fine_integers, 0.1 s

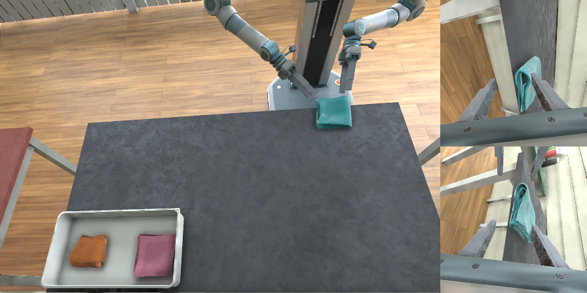R 403 -153 24, 67 64 -37, 48 0 88, 74. L 394 1 19, 86 -18 -48, 49 -1 87, 74. Base. Camera 1169 -432 1056, -45 -10 -89, 1 99 -12
40281,-15265,2437,13052,20206,15901,7398,39370,78,1926,16170,14387,7599,7437,0,0,0

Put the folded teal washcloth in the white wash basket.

40357,-15251,2440,13044,20217,15880,7398,39396,64,1899,16152,14382,7597,7437,4,-7,1
